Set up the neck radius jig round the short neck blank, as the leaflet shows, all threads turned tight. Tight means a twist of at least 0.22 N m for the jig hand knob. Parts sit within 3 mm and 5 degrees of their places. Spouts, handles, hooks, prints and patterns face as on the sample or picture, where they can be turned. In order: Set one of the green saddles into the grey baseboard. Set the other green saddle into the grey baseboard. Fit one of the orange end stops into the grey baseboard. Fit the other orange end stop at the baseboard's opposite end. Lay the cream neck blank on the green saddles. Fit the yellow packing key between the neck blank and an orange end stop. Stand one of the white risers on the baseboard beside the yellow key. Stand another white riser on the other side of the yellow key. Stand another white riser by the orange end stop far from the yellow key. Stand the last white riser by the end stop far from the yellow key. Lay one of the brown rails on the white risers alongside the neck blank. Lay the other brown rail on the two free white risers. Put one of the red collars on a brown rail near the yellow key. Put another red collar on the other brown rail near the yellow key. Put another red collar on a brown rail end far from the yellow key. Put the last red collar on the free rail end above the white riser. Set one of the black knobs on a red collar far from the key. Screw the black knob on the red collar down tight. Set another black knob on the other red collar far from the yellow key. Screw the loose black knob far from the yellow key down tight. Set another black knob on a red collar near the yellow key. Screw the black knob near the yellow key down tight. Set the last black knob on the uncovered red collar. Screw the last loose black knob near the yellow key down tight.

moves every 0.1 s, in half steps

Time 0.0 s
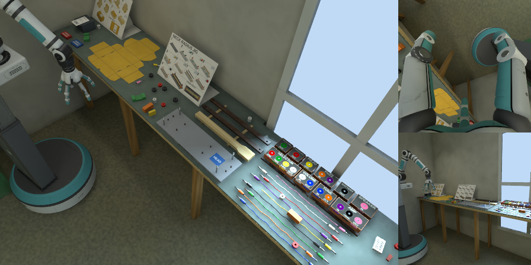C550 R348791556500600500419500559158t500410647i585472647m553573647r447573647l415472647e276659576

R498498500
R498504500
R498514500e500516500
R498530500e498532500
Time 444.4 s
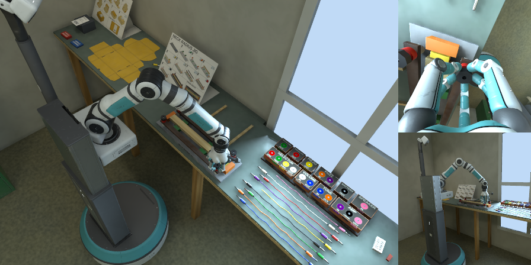C550 R536834471500600500401500486031t500476646i521493646m514519647r486519646l477492646e460704480

R498500498500464500500t500500499i500500499m500501499r499501499l499500499
R496500501500436500500t500497500i503499500m502503500r498503500l497500500
R496500501500412500500t500494500i507497500m504505500r496505500l494500499
R498498500500402500500t500495501i509496501r497505501l494500500
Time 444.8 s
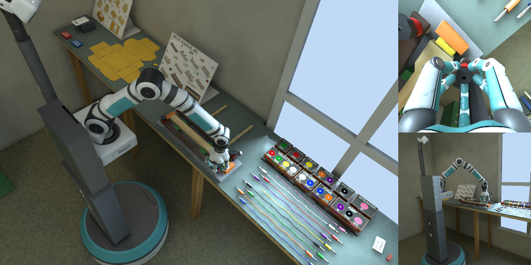C550 R536835470500600500417500445036t500474646i523493646m515521646r484522645l475491646e460704479

R498498500500400500500t500496501i506497501m502503500r498503501l497500500
R498498498500400500500i503499501r500501501l499500501
R496498499500400500500r500500501l500500501
R496498501500400500500
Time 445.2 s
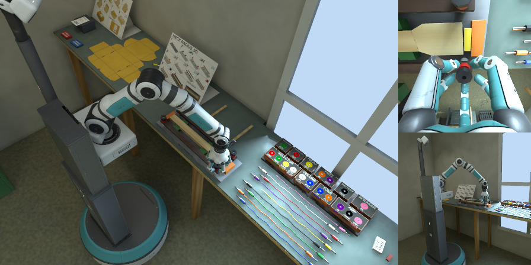C550 R535835470500600500488500401043t500470647i529490646m517524646r482525646l471491647e460704479

R498498500500400500500
R498498500500400500500
R498496498500400500500
R498496498500400500500
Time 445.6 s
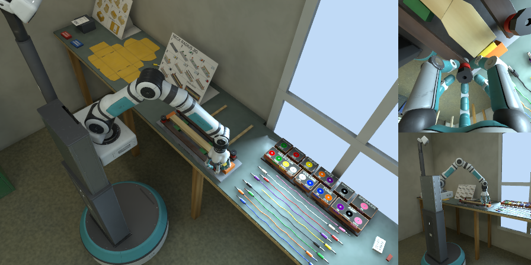C550 R536835470500600500561500420043t500470647i529490646m517524646r482524647l471491647e460704480

R498498500500400500500
R498498500500400500500
R498498500500400500500
R498498500500400500500
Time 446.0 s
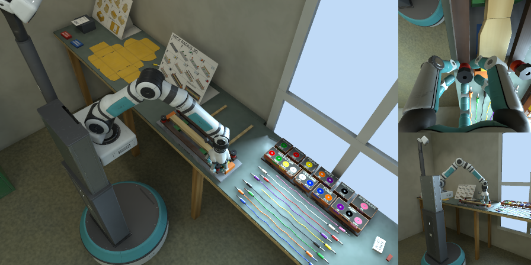C550 R536835471500600500599500485043t500470647i529490646m517524646r482524647l471491647e460704479

R496498501500400500500
R496498499500400500500
R498498498500400500500
R498498500500400500500
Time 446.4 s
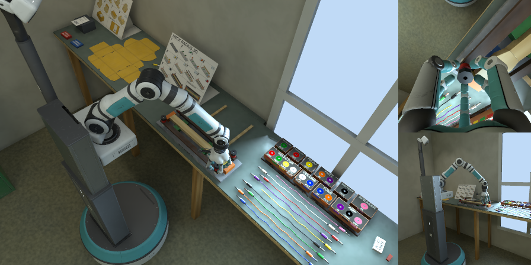C550 R536835470500600500581500558043t500470647i529490646m517524646r482524647l471491647e460704479

R498498500500400500500
R498496500500400500500
R498496500500400500500
R496498501500400500500
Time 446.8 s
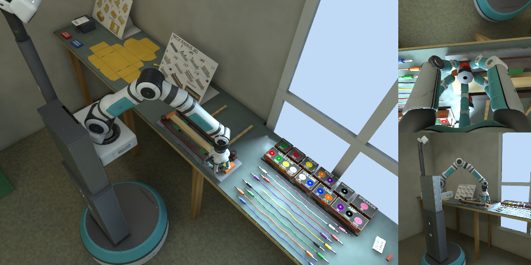C550 R536835471500600500518500598043t500470647i529490646m517524646r482524647l471491647e460704479

R496498499500398500500
R498498498500398498500
R498498500500400498500
R496498501500402500500
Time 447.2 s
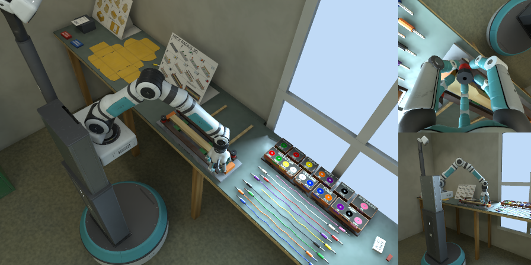C550 R536835471500600500444500583043t500470647i529490646m517524646r482524647l471491647e460704479

R498498500500432500500
R498498498500472500500
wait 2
Rt500501500r500499500l501500500
Rt500504500i496501500m498497500r502496500l504501500
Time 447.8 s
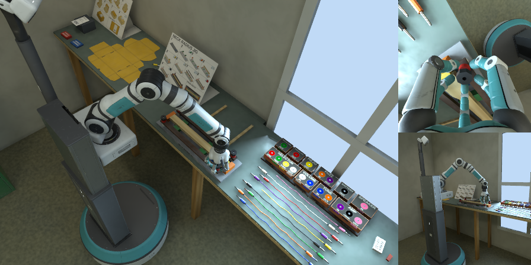C550 R536835470500600500427500569043t500470647i529490646m517524646r482524647l471491647e460704479

R498498500500502500500t500505500i496502500r503496500l505501500
Rt500505500i496502500r503496500l505502500
Rt500505500i495502500m497497500r503496500l505502500
R496496501500508498500i495501500m498497500r503496500
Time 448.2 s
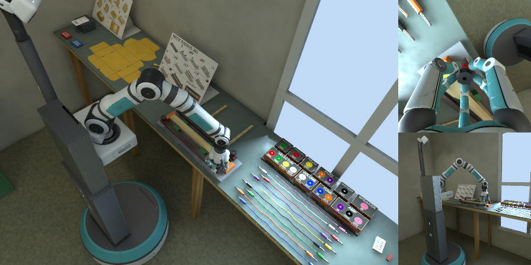C550 R536835470500600500428500569034t500476647i525492647m515521646r485520647l477492647e460704479

R496496501500546498500i496501500m498497500r502497500l503501500
R498498498500584500500t500505497i494502497m496495497r505494496l507502496
R498498498500600500500t500510494i488504493m493490493r507488492l514504492
R498498498500602500500t500511494i488504493m493490493r507486492l514504492
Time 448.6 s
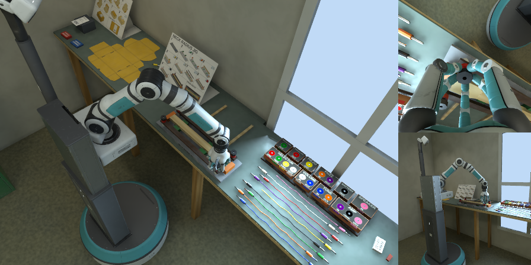C550 R535835471500600500473500596028t500478646i520493646m513518645r488520646l479494646e460704479

R498496498500602500500m493490494r507486492l514503493
R498496498500604500500t500513493i484506491m490486491r509482489l518505490
R498496498500604500500t500515492i482506489m489484489r510480487l521505488
R498494498500604500500
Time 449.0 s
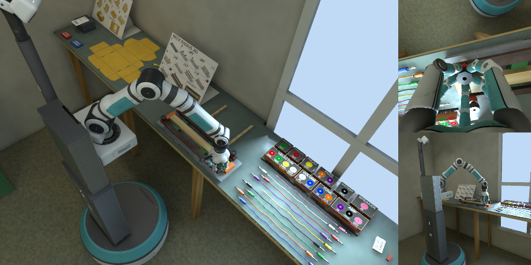C550 R535835471500600500550500587027t500479646i520493645m513517645r488519646l480494646e460704479

R500494498500604500500r510479487
R500494498500602500500i483507489
R498494498500602498500
R498494498500604498500
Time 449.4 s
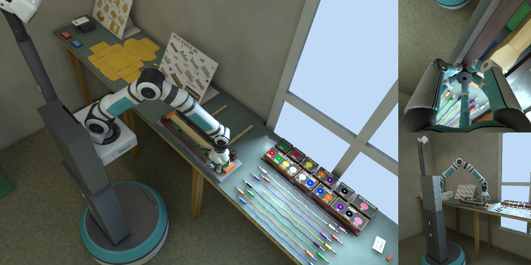C550 R535835471500600500594500535027t500479646i520493645m513517645r489519646l480494645e460704479

R500494498500604500500m489485490r509479488
R500494498500602500500
R497494496500602500500
R497494496500604498500
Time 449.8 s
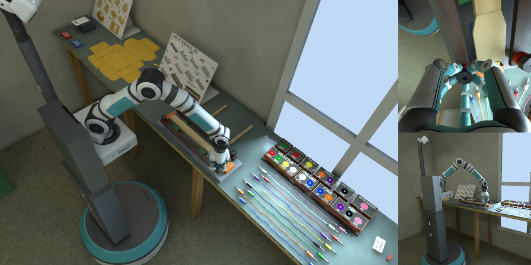C550 R536835471500600500591500458027t500479646i520493645m513517645r489519646l480494645e460704479

R497494496500604498500r508479487
R498494498500602500500
R498494498500604500500i483508490m489486490r507479488l520505488
R497494496500604500500
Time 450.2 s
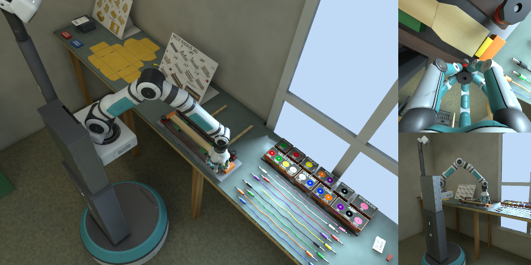C550 R536835471500600500524500403027t500479646i520493645m513517645r488518646l480494646e460704479

R497494496500602500500
R498494498500602498500
R498494498498604498500
R498494498498604500500
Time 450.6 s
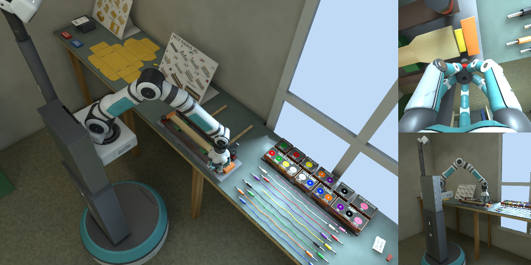C550 R536835471500600500448500415027t500478646i520493645m512517644r488518646l480493646e460704479

R498494498500602500500i484508490m491486491
R496494499500602500500
R496494499500602500500
R498494498500572500500
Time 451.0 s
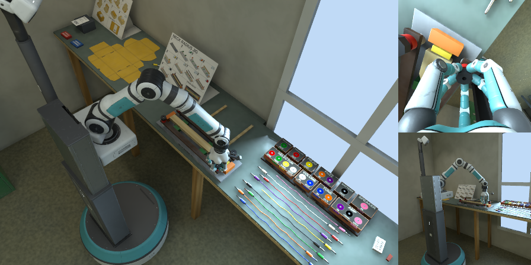C550 R536835471500600501403500476027t500479646i519493645m512517645r487518646l480493646e460704479

R498494498498530500500i485507491r507479487
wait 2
Rt500514493i486506492m493487493r509482489l519505490
Rt500506497i494503497m497494497r503491496l509503496
R498494498500498500500t500499500i500499500m501500500r500500501l500501500
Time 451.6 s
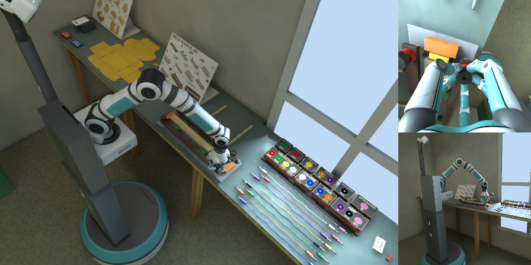C550 R536835471500600500401500490027t500478646i520493645m512517645r487518646l479493646e460704479

R498494498500490500500i501500500r499500500l499500500
R498494500500454500500m501500500r500500499
R496496501500416500500t500500499i501500500m501500500r500500499l500500499
R496498501500400500500t500499500i502499500m501501500r500501499l499500499
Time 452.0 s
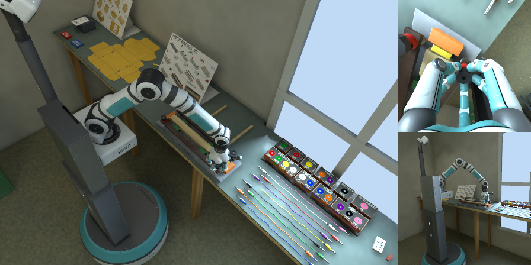C550 R536835470500600500410500457031t500476646i521493645m513519645r485519646l477492647e460704479

R496498501500396500500t500495500i505498500m504504500r497504500l496499499
R496498501500396500500t500494500i506498501m505506500l494499500
R498498498502398500500t500495500m504505501r497504501
R498498498502398500500i504499501m502502501
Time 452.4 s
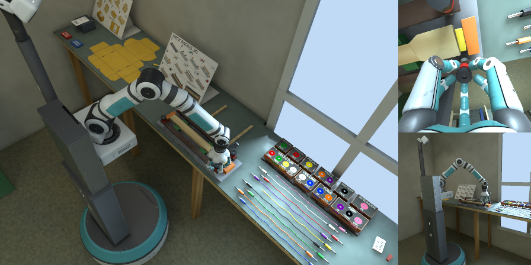C550 R536835470500600500467500406042t500470646i526491646m517523645r483523646l472491646e460704479

R498498500500396500500l499500500
R498498500500396500500
R498498500500398500500
R496496499500398500500
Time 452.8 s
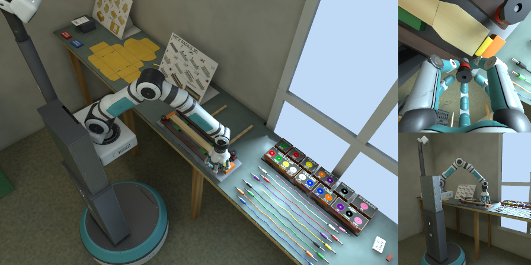C550 R536835470500600500535500406043t500470646i528491646m518524646r482524647l471491646e460704479

R496496501500396500500m500501500
R498498500500396500500
R498498500500398500500
R498498498502398500500
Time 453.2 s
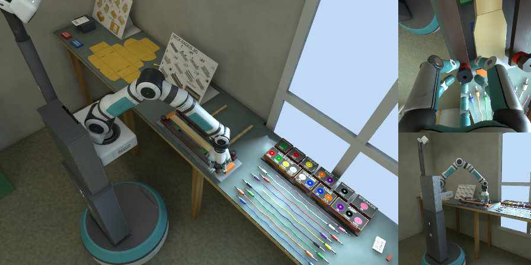C550 R536835471500600500595500469044t500470646i528491646m517524646r482524647l471491646e460704480

R498498498502396500500
R498498500500396500500
R496498501500398500500
R496498501500398500500
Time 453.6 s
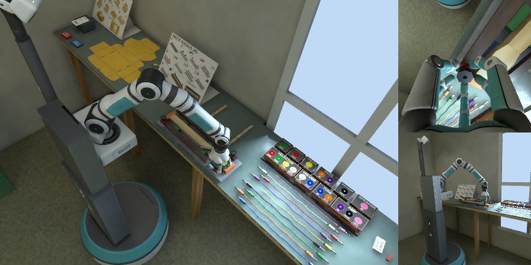C550 R536835471500600500589500546044t500470646i528491646m518525646r482524647l471491646e460704479

R498498500500398498500
R498496500500396498500
R498496498500396500500
R498498498500398500500
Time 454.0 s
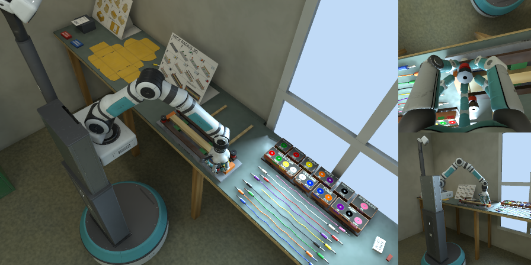C550 R536835470500600500530500596044t500470646i528491646m518525646r482524647l471491646e460704479

R498500500500398500500
R496498501500398500500
R496496501500396500500
R498496500500398500500
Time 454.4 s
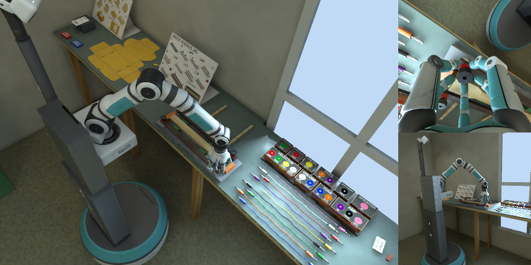C550 R535835471500600500453500588044t500470646i528491646m518525646r482524647l471491646e460704479

R498498500500428498500
hold
R498498498500494500500
hold
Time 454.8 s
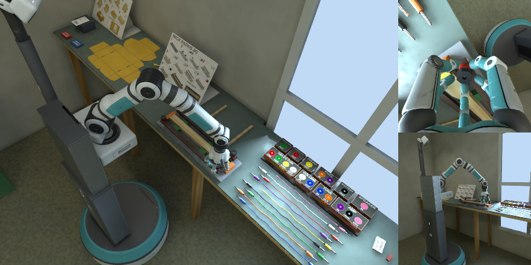C550 R536835471500600500427500569044t500470646i528491646m518525646r482524647l471491646e460704479

hold
R496498501500502500500r501499499
Rt500503500i497501500m498497500r503496499l503501500
R498498500500502500500t500504500i496501500r503496500l504501500
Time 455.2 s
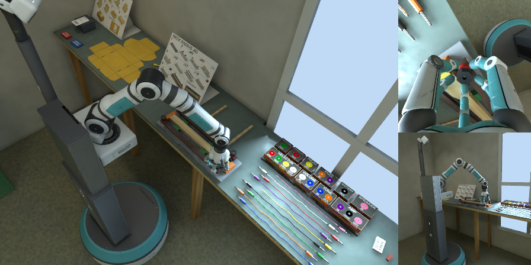C550 R536835471500600500427500569042t500470646i528491646m517524646r483523646l471491646e460704479

Rt500504500m498497500
Rt500504500i496501500m498496500r503497500l504501500
R496496499500510500500t500504500i496502500m498496500r503497500l504501500
R496496499500546498500t500504500i496502500m498497500
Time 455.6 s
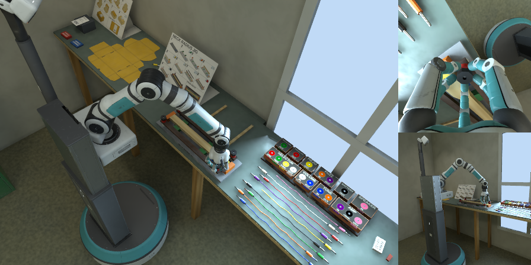C550 R536835471499600500430500571033t500476646i523492646m515520646r486519647l476492646e460704479

R498498500500582498500t500500499i499501500m499499500r501499500l501500500
R498498500500600500500t500504497i493502496m495494496r505492495l507502496
R498498498500604500500t500511494i485505491m490487491r509484490l515505491
R498498498500602500500t500515492i479507487m487482487r512479486l521507487
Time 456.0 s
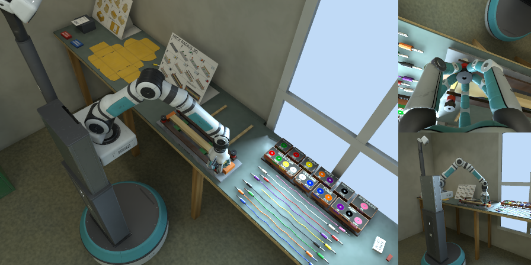C550 R535835471500600500493500600028t500478645i520493645m513518645r488519646l479493645e460704479

R500496498500602500500t500514493l519506489
R500496498500604500500i482507489m488484489
R500494498500604498500
R500494498500604498500r510479487
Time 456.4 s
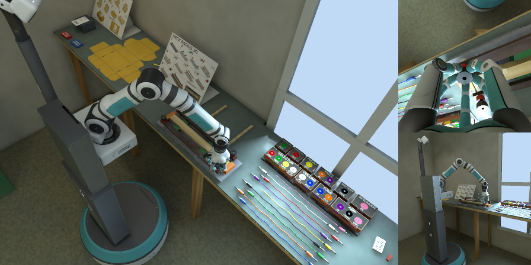C550 R535835471500600500566500575027t500479645i519493645m513517645r489519646l480494644e460704480

R500494498500602500500
R500494498500602500500
R499494496500604500500
R497494496500604498500i482508489r509479487
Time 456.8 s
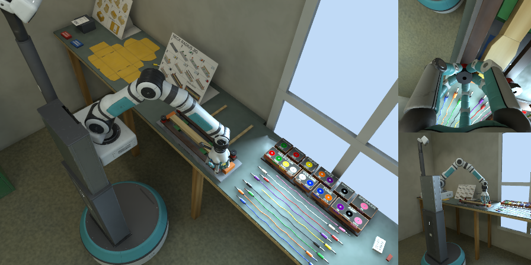C550 R536835471499600500600501506027t500479645i519493645m513517645r489519646l480494644e460704479

R497494496500604498500
R497494496500602500500
R497494496500602500500
R497494496500604500500i482509489m488485490r508478487l518505490
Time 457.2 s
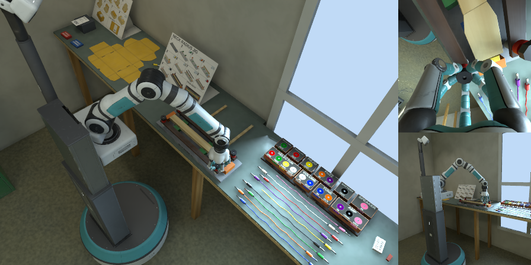C550 R536835471500600500575500433027t500478645i519493645m513517645r489519646l480493644e460704479

R497494496500604500500
R497494496500604500500
R495494497500604500500
R496494499498602500500
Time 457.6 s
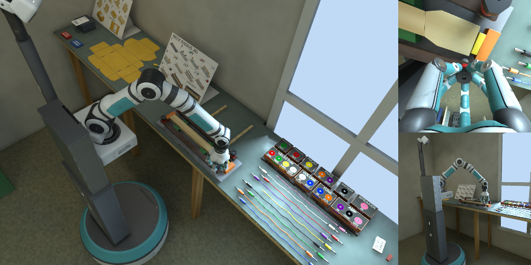C550 R536835471500600501504501400026t500478645i519493645m512516645r488518646l479492645e460704479

R496494499498602500500
R496494499500604498500
R496494499500604498500
R496494499500602500500
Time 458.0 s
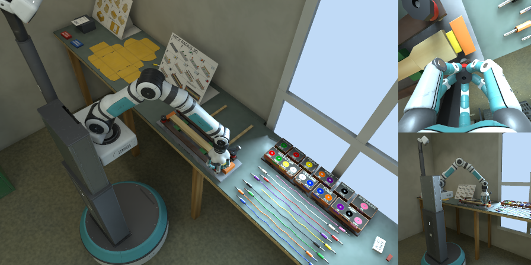C550 R536835471500600500432500427026t500478645i519493645m512516645r488518646l479492645e460704479

R496494499500602500500
R498494500500602500500i484509490m490485490r508478487l519507489
R498494500498572500500
R498494500498530500500
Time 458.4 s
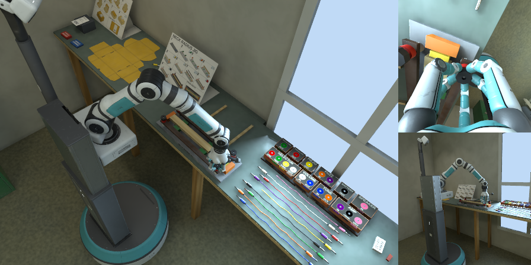C550 R536835470500600500401500487027t500478645i519494645m512517645r487518646l479492645e460704479

Rt500511495i488507493m494488493r506482490l516505492
Rt500509495i490507494m495490494r505484491l513505493
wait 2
Rt500509496i490506494r505483491
R498492500
hold
Rt500511495i488506493m494488493r506481490l515506492
Rt500512494i486507491m492486491r507479488l517506490
R498492500t500514493i483508490m491484490r509478487l519507489
Rt500509496i489505494m494489494r507485492l513505493
Rt500502499i497501499m499497499r501496499l503501499
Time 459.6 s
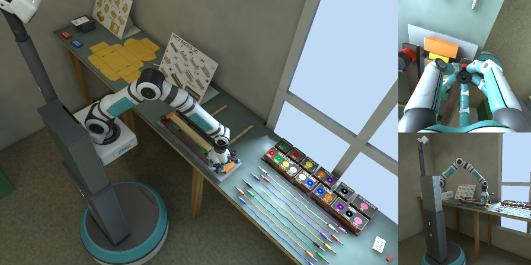C550 R536835470500600500401500490027t500478645i519494645m512517645r487518646l479493645e460704479

Rt500499500i501500500m501500500r499500500l499500500
R498492500500498500500t500499500m501500500r499500500
R498494500500492500500t500499499i501500499m501500499r499500499l499500499
R496498501500480500500t500499500m500500499r499500499
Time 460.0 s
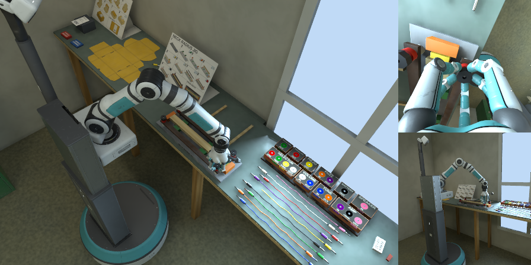C550 R536834471500600500401500487032t500477645i521494645m514519646r486520647l477492645e460704480

R496500501500460500500t500496500i504498500m502502499r498502499l497499500
R496500499500432500500m502502499
R496500499500410500500t500498500i503499500m502502499
R496500499500402500500t500499500i503499500m502502500r498502500l498499500
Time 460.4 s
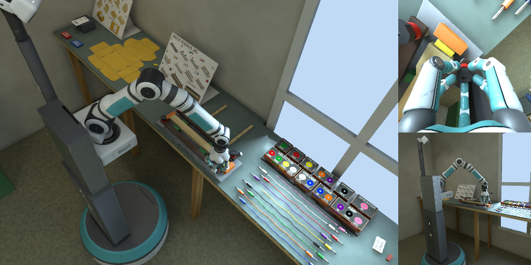C550 R536835471500600500418500442037t500473645i524492645m515521645r484522646l475492645e460704480

R498498500500400500500t500498501i503499501m502502501r499502500l498499501
R498498500500398500500i503499501r499502500l498499501
R498498500500398500500t500498501i503499501m501502501l498500501
R496498499500400500500
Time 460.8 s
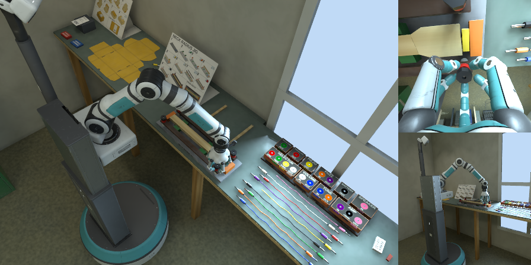C550 R536835471500600500482500402041t500471646i527491646m517523646r483524646l473491646e460704480

R496498499500400500500m501501501
R498498500500400500500t500499500l499500500
R498498500500400500500
R498498500500400500500
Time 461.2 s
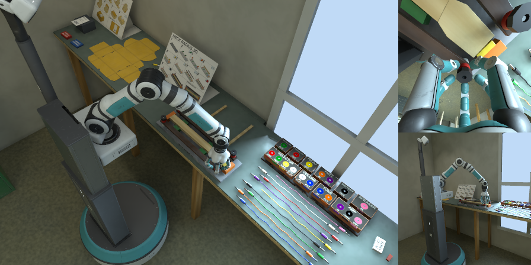C550 R536835471500600500556500417043t500470646i528491646m518524647r483524646l472491646e460704480

R498496498500400500500
R498496498500400500500
R498498500500400500500
R498498500500400500500
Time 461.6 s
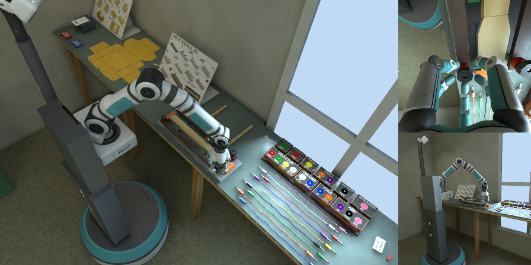C550 R536835470500600500598500479044t500470646i528491646m518524647r483524646l472491646e460704479

R498498500500400500500
R498498500500400500500
R496498501500400500500
R496498501500400500500
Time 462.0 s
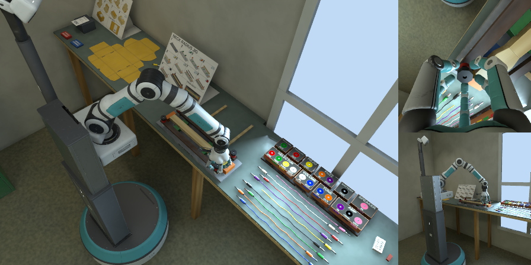C550 R536835471500600500585500553044t500470646i528491646m518524647r483524646l472491646e460704479

R498498498500400500500
R498498498500400500500
R498498500500400500500
R496496501500400500500
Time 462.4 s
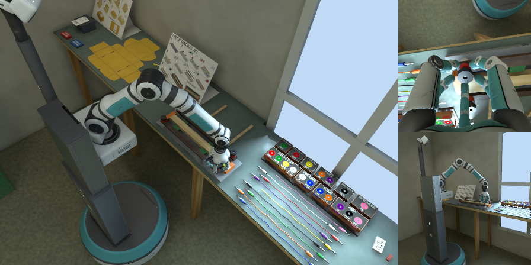C550 R536835471500600500523500597044t500470646i528491646m518524647r483524646l472491646e460704479

R496496501500400498500
R498498500500400498500
R498498498500400500500
R498498498500400500500
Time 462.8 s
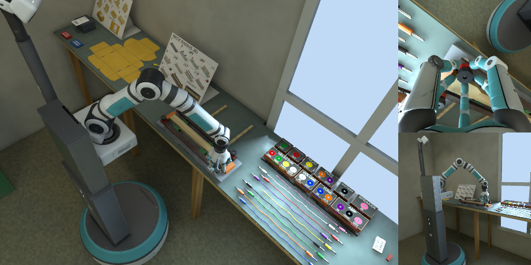C550 R536835471500600500449500586044t500470646i528491646m518524647r483524646l472491646e460704479

R498498500500400500500
R496498501500402500500
R496498501500434498500
R498498498500474498500
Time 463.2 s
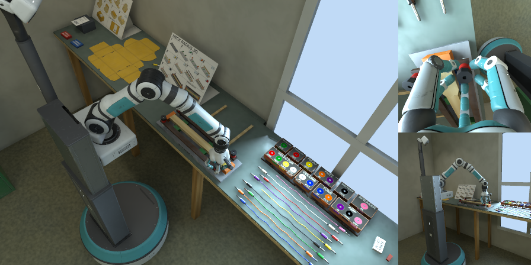C550 R536835471500600500407500536044t500470646i528491646m518524647r483524646l472491646e460704479

hold
hold
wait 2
R496498501
R496500501
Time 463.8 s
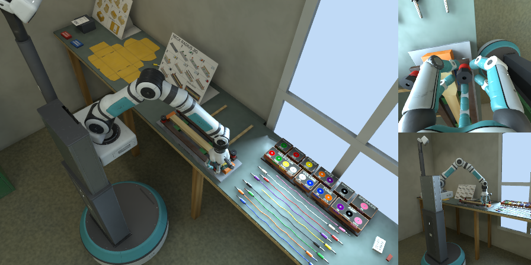C550 R536835471500600500406500534044t500470646i528491646m518524647r483524646l472491646e460704479

hold
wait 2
Rt500502500i498500500m498498500r501498500l502501500
R498498498500502500500t500506500i495502500m496495500r503496500l505502500
Rt500509500i492503500m494493500r505493500l509503500
